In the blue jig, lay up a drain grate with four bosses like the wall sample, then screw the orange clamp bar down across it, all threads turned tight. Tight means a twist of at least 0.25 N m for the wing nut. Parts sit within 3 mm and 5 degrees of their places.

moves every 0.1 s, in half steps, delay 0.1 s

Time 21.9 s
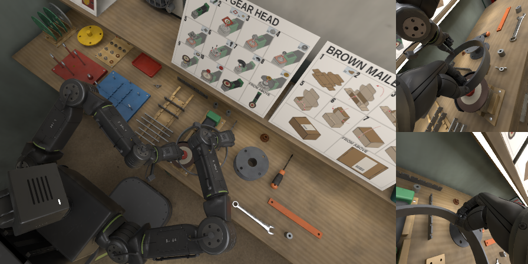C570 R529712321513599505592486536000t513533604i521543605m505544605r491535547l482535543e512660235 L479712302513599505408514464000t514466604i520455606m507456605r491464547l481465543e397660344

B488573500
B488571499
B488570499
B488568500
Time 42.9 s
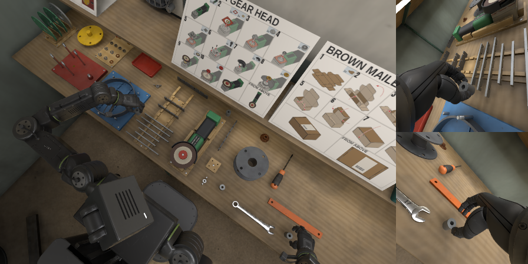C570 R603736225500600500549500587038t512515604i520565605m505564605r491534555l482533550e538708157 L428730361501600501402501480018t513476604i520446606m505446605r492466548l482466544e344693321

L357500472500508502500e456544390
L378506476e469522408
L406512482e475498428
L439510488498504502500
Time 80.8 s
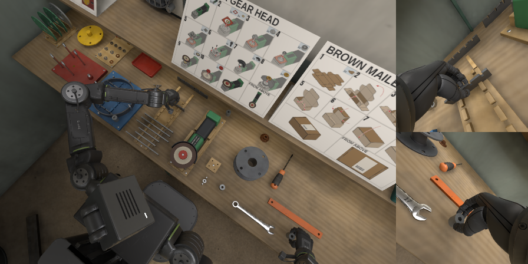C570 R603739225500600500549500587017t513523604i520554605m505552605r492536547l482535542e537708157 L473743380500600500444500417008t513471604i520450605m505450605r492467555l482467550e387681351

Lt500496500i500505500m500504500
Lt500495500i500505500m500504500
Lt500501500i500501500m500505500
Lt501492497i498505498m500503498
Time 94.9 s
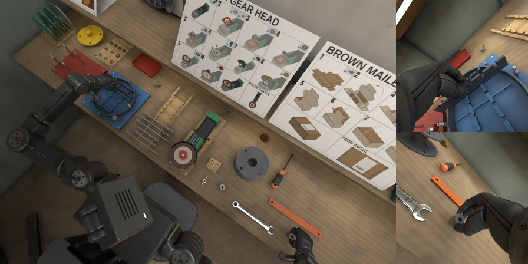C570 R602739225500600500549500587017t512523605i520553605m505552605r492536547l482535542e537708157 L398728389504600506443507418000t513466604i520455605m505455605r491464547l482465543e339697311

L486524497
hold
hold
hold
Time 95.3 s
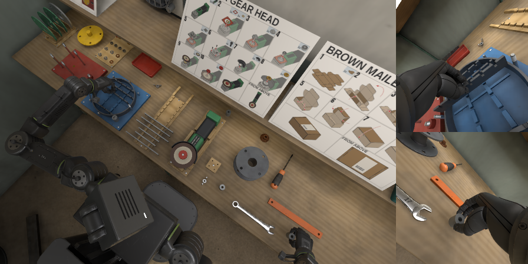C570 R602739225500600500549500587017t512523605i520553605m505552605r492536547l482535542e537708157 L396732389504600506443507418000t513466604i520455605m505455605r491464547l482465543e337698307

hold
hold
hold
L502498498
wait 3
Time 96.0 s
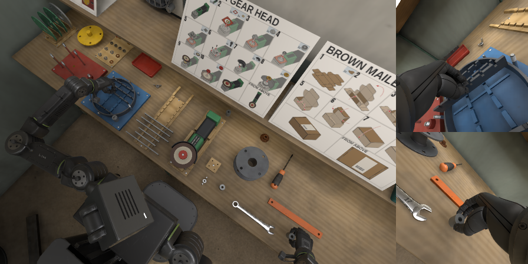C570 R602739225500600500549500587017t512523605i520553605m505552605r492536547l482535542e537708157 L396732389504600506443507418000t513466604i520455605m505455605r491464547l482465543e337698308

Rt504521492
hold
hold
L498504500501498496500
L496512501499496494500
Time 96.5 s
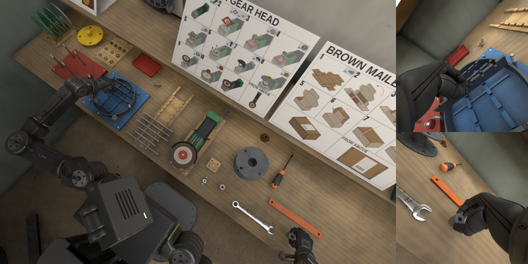C570 R602739225500600500549500587017t513523604i520554605m505552605r492536547l482535542e537708157 L396732389504600506443507418000t513466604i520455605m505455605r491464547l482465543e337698308

Rt502520493 L496520501
L498526502
L503528505
L507528507
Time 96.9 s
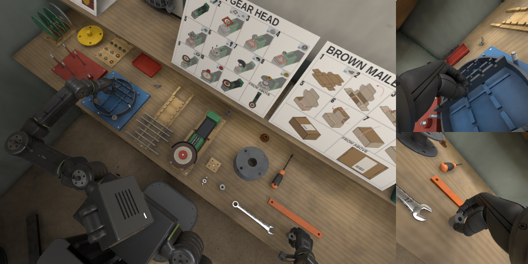C570 R602739225500600500549500587017t513523604i520554605m505552605r492536547l482535542e537708157 L396735389506600505444508417000t513466604i520455605m505455605r491464547l482465543e337698307

L508522510
L506516509
L503510507
L500506502
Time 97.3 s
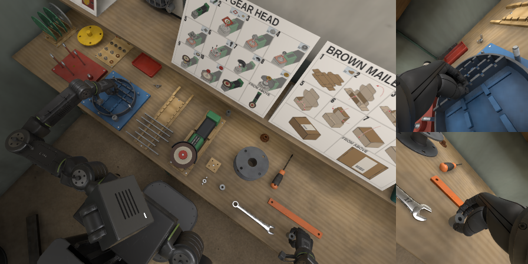C570 R602739225500600500549500587017t513523604i520554605m505552605r492536547l482535542e537708157 L397739391506600505444508417000t513466604i520455605m505455605r491464547l482465543e338697309

L498508498
L498510498e500508498
Rt501520493i498489496 L500510498t506465478
hold
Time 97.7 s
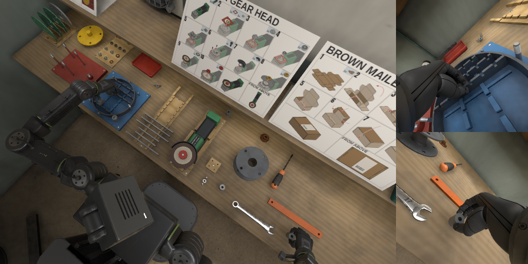C570 R602739225500600500549500587017t513523604i520554605m505552605r492536547l482535542e537708157 L397741391506600505444508417000t513466604i520455605m505455605r491464547l482465543e338697309

hold
hold
hold
L498500498t502480491i497511495m499510494
Lt500499500i500501500m500501500
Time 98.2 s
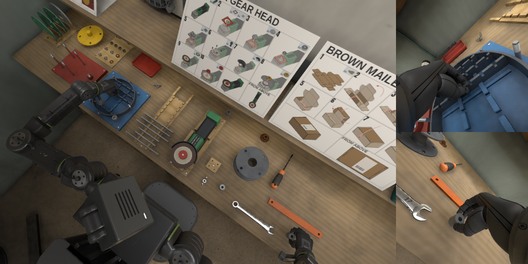C570 R602739225500600500549500587017t513523604i520554605m505552605r492536547l482535542e537708157 L397742391506600506444508417000t513466604i520455605m505455605r491464547l482465543e338698309

L498498498t500501500i500499500m500499500
L496498497t501501500i501499500m501499500
Lt500501499i500498499m501498499
L496496497t500502499i500498499m501498499
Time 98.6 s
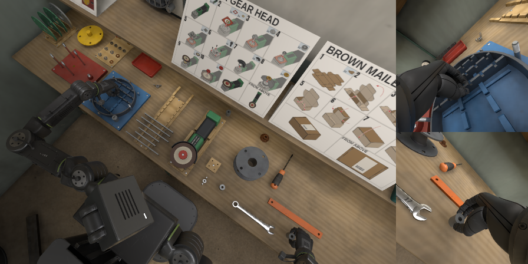C570 R603739225500600500549500587017t513523604i520554605m505552605r492536547l482535542e537708157 L397741391506600506444508417003t512469604i520453606m504453605r491464547l482465543e338698309

Lt500506500i500493500m500494500r500502502l500501502
L498492498t500504500i500496500m500496500r500502503l501502502
L502478498t500508501i500492501m500492501r500501505l501502504
L513462496t500511500i500489500m500488500r500501504l500500503
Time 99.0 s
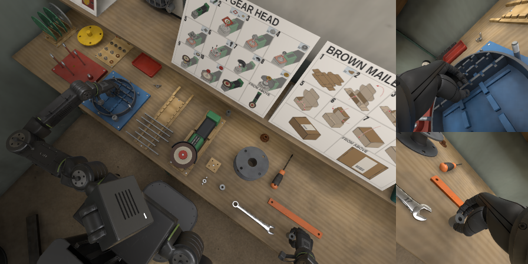C570 R602739225500600500549500587017t513523604i520554605m505552605r492536547l482535542e537708157 L397741391506600506444508417013t512473604i520448605m505448605r491466549l482466544e338698308

L542460492500504500500t500511500i500489500m500489500l500500502
L576468488500506500500t500508500m500493500r500501502l500500501
L609478484500508500500r500500502l500500501
L630482480500508500500l500500501
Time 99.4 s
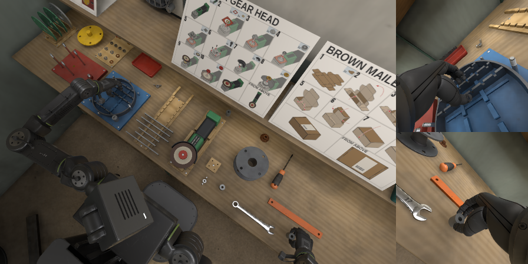C570 R602739225500600500549500587017t513523604i520554605m505552605r492536547l482535542e537708157 L402736390506600506443508418036t512484604i520437605m505436605r491467553l482467547e339697311

L641484478500510500500r500500502l500500501
L645484475500510500500l501500501
L645486475500510500500r500500501l501500501
L645484475500510500500
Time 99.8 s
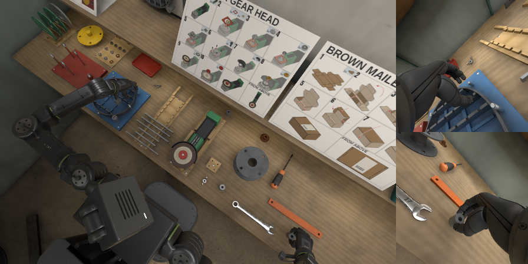C570 R603739225500600500549500587017t513523604i520554605m505552605r492536547l482535542e537708157 L423733387506600505439508421038t512486604i520436605m505436605r492467555l482467549e345691323

Rt500520493 L645484475500512500500l500500501e586456584
L645484475500512500500e596452582
L645484477500510500500
L643484477500510500500
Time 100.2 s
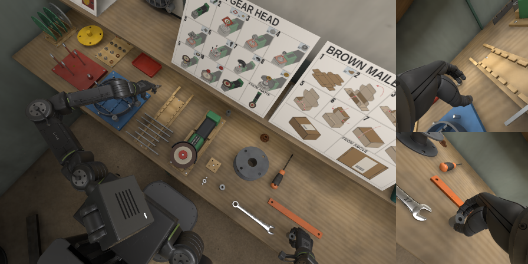C570 R603739225500600500549500587017t511524604i520554605m505552605r492536547l482535542e537708157 L447731383505600504435507425038t512486604i520436605m505436605r492467556l482467550e359685337

L645484475500510500500
L645484475502510500500
L645484475502510498500e628470545
Rt503520494 L645484475502510498500e630472535
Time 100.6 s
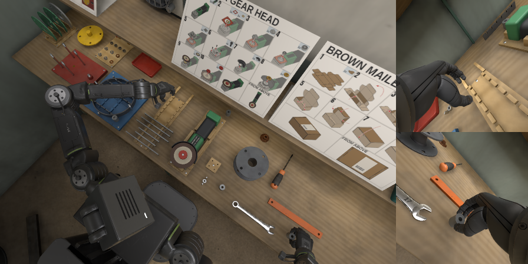C570 R603739225500600500549500587017t511524604i520554605m505553605r492536547l482535542e537708157 L470729380505600504431506428038t512486604i520436605m505436605r492467556l482467550e377678348

L643484475505512495500e630476525
L643484475508512491500e623488518
L641484474514510482500e616496510
L641486474519510477500
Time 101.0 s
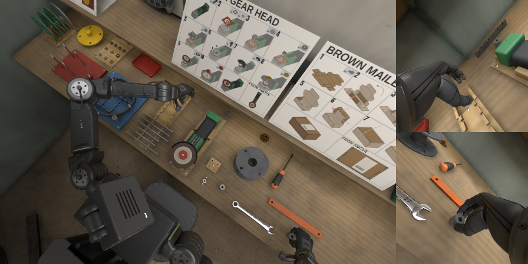C570 R603739225500600500549500587017t511523604i520553605m505552605r492536547l482535542e537708157 L494726376506600505427508432038t512486604i520436605m505436605r492467556l482467550e398674353

L641488474521510474500
L639492474521510476500
L637512478516510481500e616528488
L628534480510510490500
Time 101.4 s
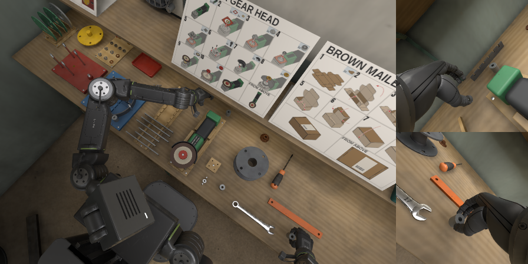C570 R603739225500600500549500587017t511523604i520553605m505552605r492536547l482535542e537708157 L517724373518597515425523438038t512486604i520436605m505436605r492467556l482467550e416676353

L611552485497508504500
L594562490486506518500
L574560494480504529500
L558552497477504532500
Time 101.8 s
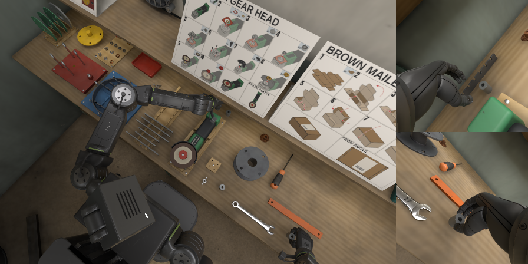C570 R603739225500600500549500587017t511523604i520553605m505552605r492536547l482535542e537708157 L536731370519597514422523442038t512486604i520436605m505436605r492467556l482467550e435680349

L537534497483504523500
hold
hold
hold
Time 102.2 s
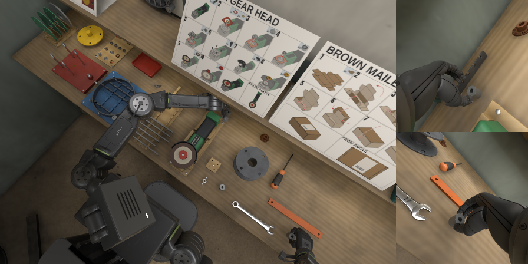C570 R603740225500600500549500587017t511523604i520553605m505552605r492536547l482535542e537708157 L544738369505600504419506442038t512486604i520436605m505436605r492467556l482467550e448684343

L496498499500500500500
Rt504521493
L496500499500500502500
L496512499495500505500
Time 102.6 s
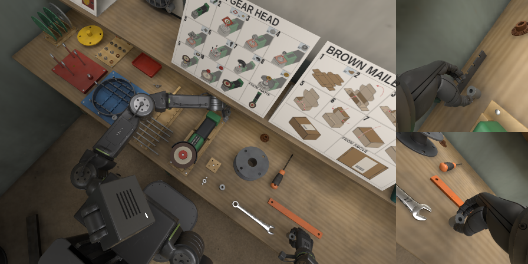C570 R603739225500600500549500587017t512523604i520553605m505552605r492536547l482535542e537708157 L544738369504600503419505442038t512486604i520436605m505436605r492467556l482467550e449685343

L496526497492500509500
L496536497
L496538497
L496528499
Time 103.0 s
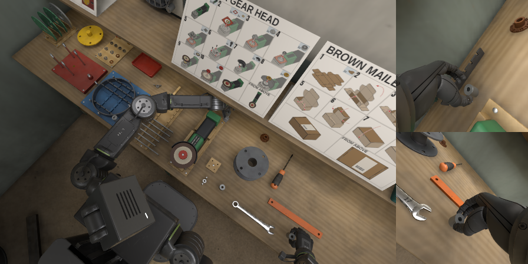C570 R603739225500600500549500587017t513523604i520554605m505552605r492536547l482535542e537708157 L544742368501600500419501442038t512486604i520436605m505436605r492467556l482467550e450687342

hold
hold
Lt500497500i500503500m500502500
Rt501521493m500492497 Lt500495500i500505500m500505500
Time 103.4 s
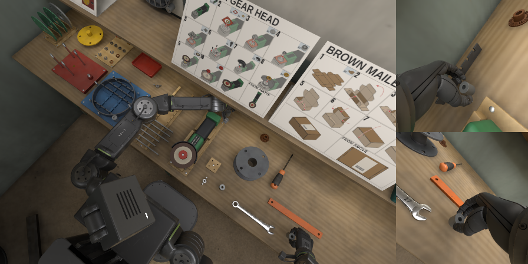C570 R603739225500600500549500587017t513523604i520554605m505552605r492536547l482535542e537708157 L544745368500600500419500442038t512486604i520436605m505436605r492467556l482467550e451689342

Li500505500
Lt500496500i500505500m500505500
Lt500496500i500505500m500505500
Lt500496500i500505500m500505500
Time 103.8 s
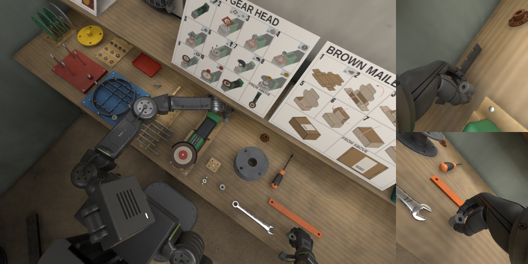C570 R603739225500600500549500587017t512523604i520554605m505552605r492536547l482535542e537708157 L544745368500600500419500442028t512482604i520441605m505441605r492467556l482467550e451689342

Lt500496500i500505500m500505500
Lt500496500i500505500m500505500
Lt500499500i500501500m500501500
Lt501490497i499504498m500503498r500500499l500500499
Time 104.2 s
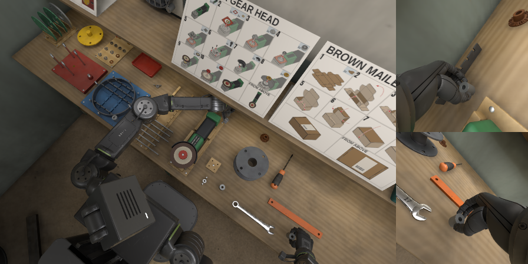C570 R603739225500600500549500587017t512523604i520554605m505552605r492536547l482535542e537708157 L544745368500600500419500442021t512479605i520446606m505446606r492467556l482467550e451689342

Lt502482494i498508497m500506496r500500497l500500498
Lt503477492i498511496m500509495l501500498
Lt502479493m500509496l501499498
Li498512496m499510496r500500498l501499498
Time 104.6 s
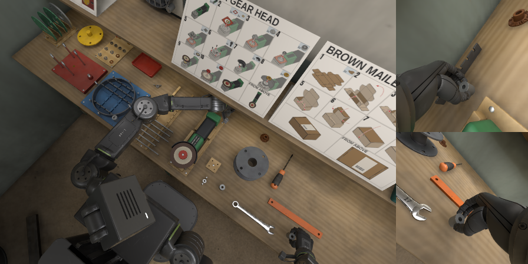C570 R603739225500600500549500587017t512523604i520554605m505552605r492536547l482535542e537708157 L544745368500600500419500442018t513476604i520446605m505446604r492467553l482467548e451689342

Lm499510497r500500498
Lr500500498l500500498
hold
Li499512496m500509496r500500498l500500498
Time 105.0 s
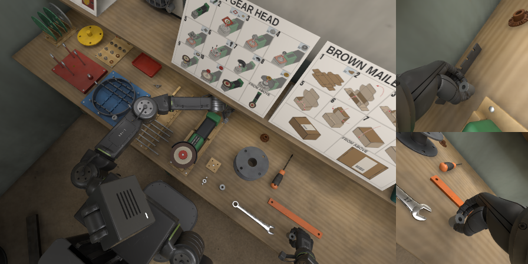C570 R603739225500600500549500587017t512523604i520554605m505552605r492536547l482535542e537708157 L544745368500600500419500442018t512477604i519446605m504447605r492467551l482466546e451689342

Rt503521493m500491496
hold
Lr500499498l500499499
hold
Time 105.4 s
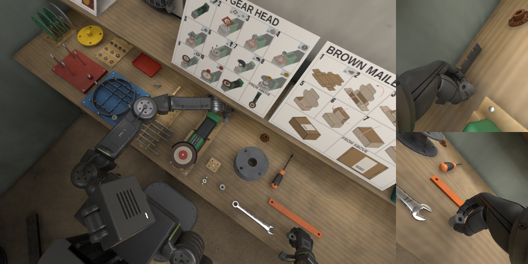C570 R603739225500600500549500587017t512523604i520554605m505552605r492536547l482535542e537708157 L544745368500600500419500442017t512477604i520447605m505447605r492467549l482466544e451689342

L494496499
hold
hold
hold
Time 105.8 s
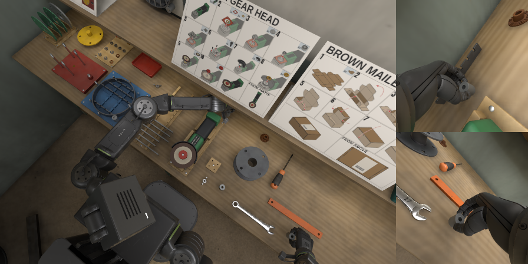C570 R603739225500600500549500587017t512523604i520554605m505552605r492536547l482535542e537708157 L543745368500600500419500442017t512477604i520447605m505447605r492466548l482465543e450689342

R496492499 L496478499r500499499l500500499e500484498
R496486499 L496458499503500494500
R496486499 L485444501511500484500
L471438501519502473500
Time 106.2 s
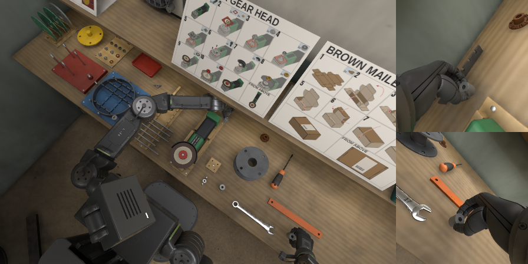C570 R603739225500600500549500587017t512523604i520554605m505552605r492536547l482535542e537708157 L543742368501600501419502442017t512477604i520447605m505447605r492465547l482465543e450687342

L449440502523504466500
L430442503523508466500
R498496500 L411434505518510471500e376466541
L396428508510512480500e372462532
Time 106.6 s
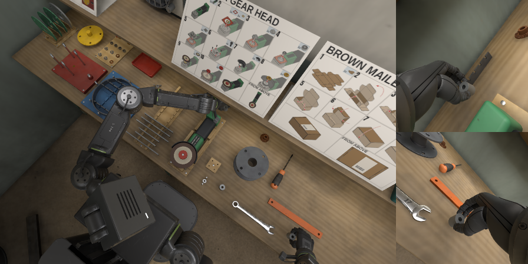C570 R603738225500600500549500587017t512523604i520554605m505552605r492536547l482535542e537708157 L536733370518597513420523445017t512477604i520447605m505447605r492465547l482465542e437681348

L383432514504512491500e370458522
L374444518500514498500
L368466521494516509500
L363486522491516517500
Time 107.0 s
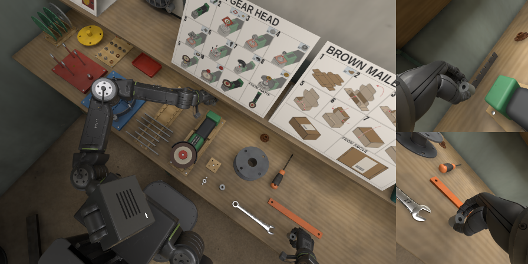C570 R603738225500600500549500587017t512523604i520554605m505552605r492536547l482535542e537708157 L519722372525596515418530452017t512477604i520447605m505447605r492465547l482465542e416675353

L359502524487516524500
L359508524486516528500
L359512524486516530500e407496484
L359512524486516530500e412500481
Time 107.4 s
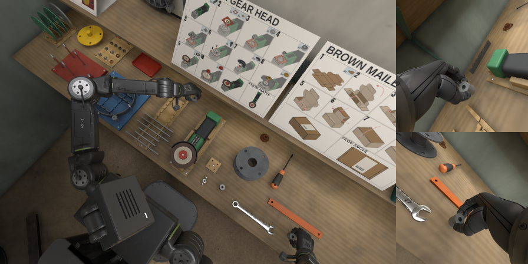C570 R603738225500600500549500587017t512523604i520554605m505552605r492536547l482535542e537708157 L497723376515599508411517457017t512477604i520447605m505447605r492465547l482465542e398672352

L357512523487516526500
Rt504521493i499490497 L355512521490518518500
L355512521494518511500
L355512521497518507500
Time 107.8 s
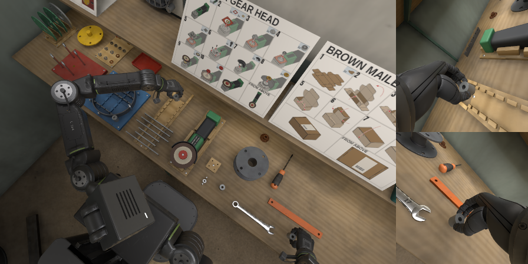C570 R603738225500600500549500587017t513523604i520554605m505552605r492536547l482535542e537708157 L474725379503600501406503465017t512477604i520447605m505447605r492465547l482465542e383674349

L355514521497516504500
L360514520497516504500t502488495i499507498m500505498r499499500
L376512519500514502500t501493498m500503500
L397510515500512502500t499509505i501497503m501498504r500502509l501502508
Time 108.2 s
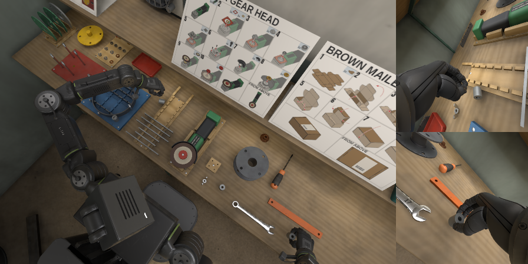C570 R603738225500600500549500587017t513523604i520554605m505552605r492536547l482535542e537708157 L452727382501600500404501473000t513461599i519455603m505456601r491464547l482465542e366680342

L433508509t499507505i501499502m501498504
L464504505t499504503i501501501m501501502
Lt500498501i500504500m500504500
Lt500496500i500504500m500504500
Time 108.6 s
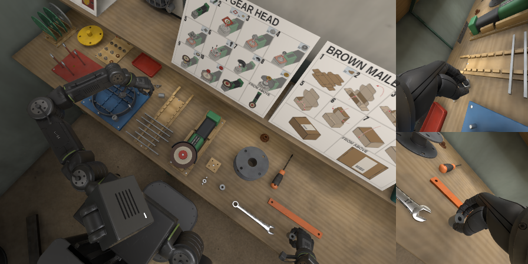C570 R602738225500600500549500587017t513523604i520554605m505552605r492536547l482535542e537708157 L442728384500600500403501477000t512467604i520454605m506455605r492467555l482467550e359684337

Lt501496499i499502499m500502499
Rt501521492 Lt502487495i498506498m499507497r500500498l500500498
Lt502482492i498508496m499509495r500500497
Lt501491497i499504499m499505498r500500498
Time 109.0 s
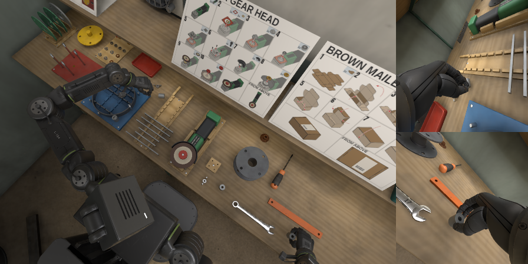C570 R603738225500600500549500587017t513524604i521554605m505552605r492536547l482535542e537708157 L442728384500600500403500477000t513463604i519457605m505458605r492467555l482467549e359684337

L489502486496490497500t500497498i500500499m500500499
L476504467491478496500t500509501i502489501m500489501r500500501l501500501
L464508452487466493500t500521501i501484501m501480501l500500501
L462508446483460491500t499523501i500480500m500479500r500500502l500500501
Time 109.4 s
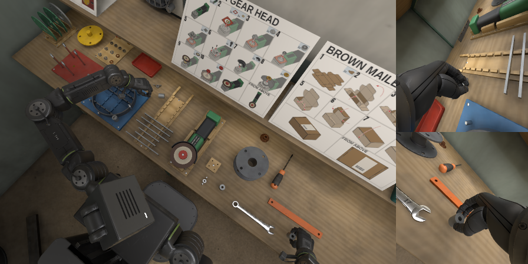C570 R603738225500600500549500587017t513524604i521554605m505553605r492536547l482535542e537708157 L440729381501600497404501471002t513467604i521452605m506453605r492467554l483467549e357685335

L468510455484456489500i499486500l500500501
L477512469484456487500
L487512485484456487500
L496512499487456485500
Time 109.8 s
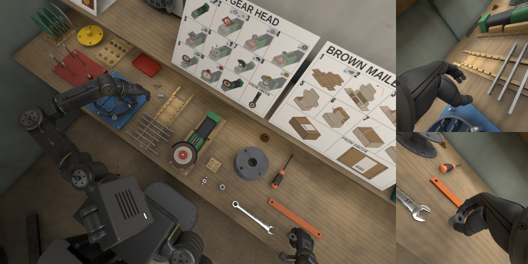C570 R602738225500600500549500587017t513524604i521554605m505553605r492536547l482535542e537708157 L435730375509599490414503449039t512487604i520435605m506435605r492467555l482467550e349689328

L502512511487456483500
L509512518489456482500
L512512523490456480500
L515512525492456480500
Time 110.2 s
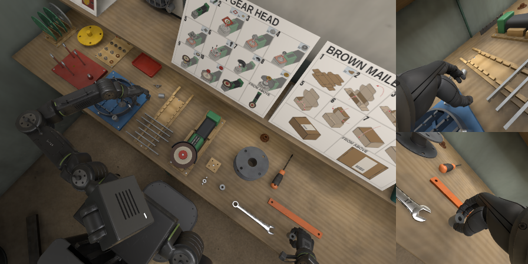C570 R603738225500600500549500587017t513524604i521554605m505553605r492536547l482535542e537708157 L436732376521597487429505429040t512487604i520434606m505435605r492467555l482467550e348690325

L515514525492456480500
L515512525492456480500
L515512525492456480500
L515512525492456480500
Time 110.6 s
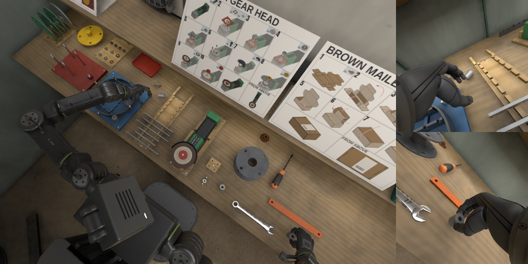C570 R603738225500600500549500587017t513524604i521554605m505553605r492536547l482535542e537708157 L439735380534593489449508414040t512487604i520434606m505435605r492467555l482467550e348690326

L515512525492456480500
L516512523492456480500
L518512524492454480500
L518512524492454480500
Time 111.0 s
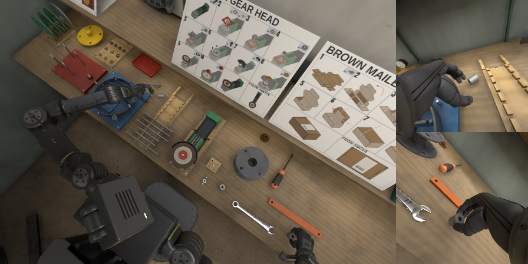C570 R603738225500600500549500587017t513524604i521554605m505553605r492536547l482535542e537708157 L443736385546589494472508404040t512487604i520434606m505435605r492467555l482467550e350690328

L517512526492454480500
L515512525492456480500
L516512523492456480500
Re500500500 L516512523492458480500e528492526
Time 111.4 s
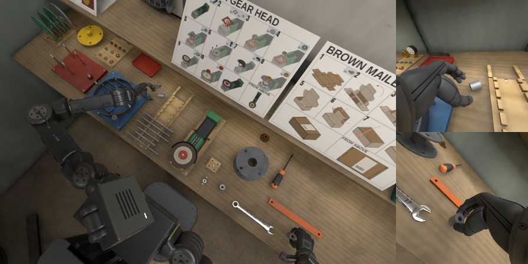C570 R603738225500600500549500587017t513524604i521554605m505553605r492536547l482535542e537708157 L446739389555583502497504400040t512487604i520434606m505435605r492467555l482467550e353690332

L513508517493468484500
L506504511496480491500
L501500504
hold
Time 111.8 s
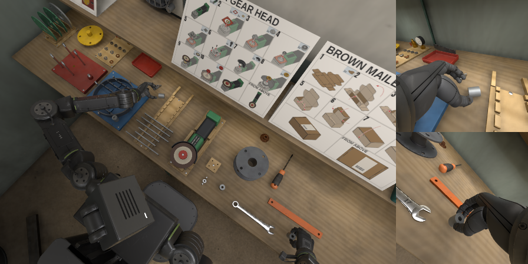C570 R603738225500600500549500587017t513524604i521554605m505553605r492536547l482535542e537708157 L448740392561579509514500401040t512487604i520434606m505435605r492467555l482467550e357689335

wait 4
L498500498
hold
hold
L504508503500514500500
L509514508500526500500
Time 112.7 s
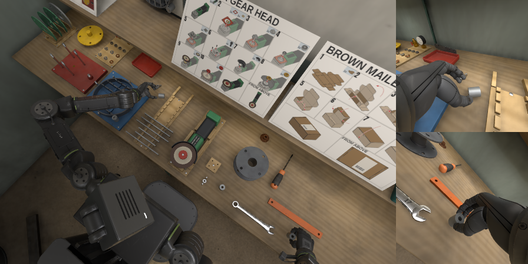C570 R603738225500600500549500587017t513524604i521554605m505553605r492536547l482535542e537708157 L448740392561579509515500401040t512487604i520434606m505435605r492467555l482467550e357689336

L512520511500536500500
L515522509500536498500
L517524505500528498500
L518526501500518498500
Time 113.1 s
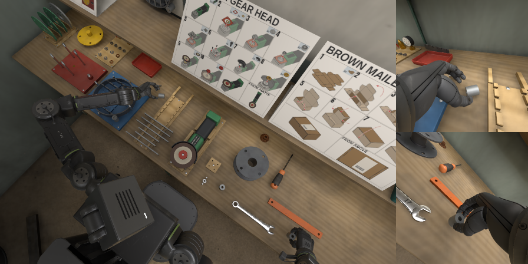C570 R603738225500600500549500587017t513524604i521554605m505553605r492536547l482535542e537708157 L450743393561579499499500400040t512487604i520434606m505435605r492467555l482467550e358689337

L520526500
Rt502520493i498489496m500490496 L518526499
L515518499
hold
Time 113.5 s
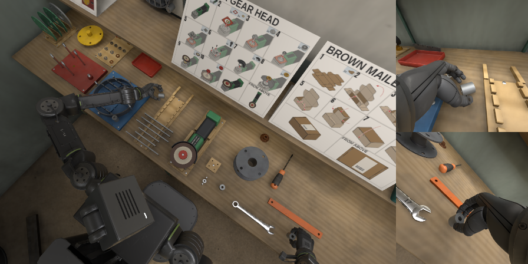C570 R603738225500600500549500587017t513524604i521554605m505553605r492536547l482535542e537708157 L453747394561579494491500400040t512487604i520434606m505435605r492467555l482467550e361690339

hold
Lt500497500i500503500m500502501
Lt500494500i500506500m500504501
Lm500505500
